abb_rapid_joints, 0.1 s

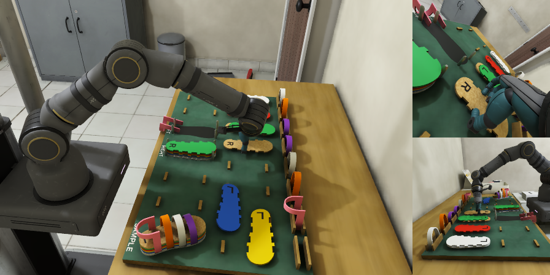R joints -20 45 -11 77 52 62 -105, 525 211 25, 0 0 -100, 0 100 0, 21, tips 13 16 92, 14 63 92, 5 36 62. Torso joints 461. Base. Camera 488 -570 650, -8 79 -61, 99 10 1
MoveAbsJ [-19.8,44.8,-11.2,77.2,52.1,61.5,-104.9], vmax, fine, tool0;
g_MoveTo 20.8;
Set_thumb [13.5,16.4,91.7];
Set_index [13.5,63.0,92.3];
Set_middle [5.1,36.5,62.0];
Set_torso [460.8];
Set_base [0.0,0.0,0.0];

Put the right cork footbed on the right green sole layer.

MoveAbsJ [-19.9,44.8,-11.2,77.2,52.1,61.6,-104.9], vmax, fine, tool0;
g_MoveTo 18.9;
Set_thumb [13.0,16.7,90.1];
Set_index [14.4,59.6,90.5];
Set_middle [5.1,36.5,59.0];
